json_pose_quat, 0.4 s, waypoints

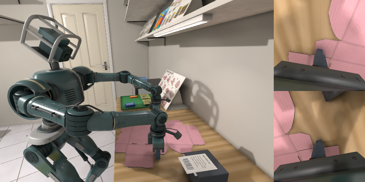R 595 -185 12, 0 2 -100, 2 -100 -2, 0. L 587 161 15, 0 1 -100, 4 -100 -1, 0. Base. Camera 591 -708 500, -14 94 -30, 99 14 -5
{"right": {"position": [0.595, -0.185, 0.012], "rotation": [0.008, -1.000, -0.010, 0.002], "gripper": 0.000}, "left": {"position": [0.587, 0.161, 0.015], "rotation": [0.004, -1.000, -0.018, 0.000], "gripper": 0.000}, "base": [0.000, 0.000, 0.000]}

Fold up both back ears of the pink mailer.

{"right": {"position": [0.595, -0.167, 0.014], "rotation": [0.007, -1.000, -0.010, 0.002]}, "left": {"position": [0.586, 0.161, 0.009], "rotation": [0.004, -1.000, -0.018, 0.002]}}
